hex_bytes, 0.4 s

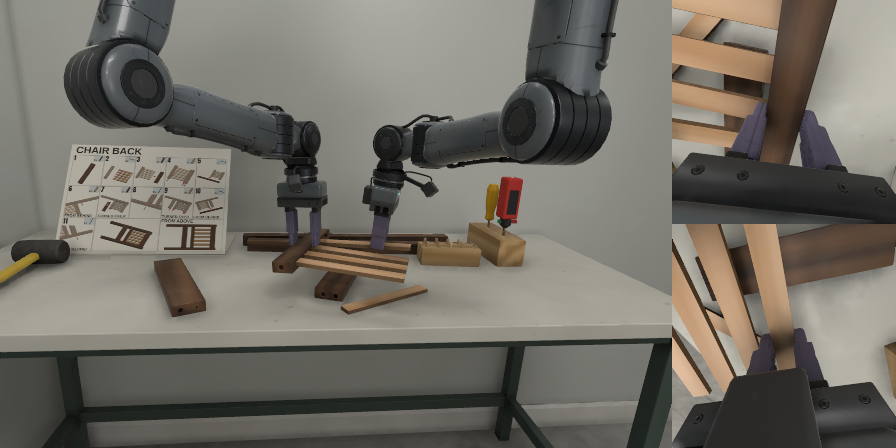R 100 245 815, -9 100 2, 26 0 97, 25. L -58 244 809, 7 100 -2, -97 7 25, 39. Base. Camera 349, 1 25 97, 100 -4 0

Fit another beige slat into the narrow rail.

7EF80284E80788A7F1FFF800800800800800800FFF800800800
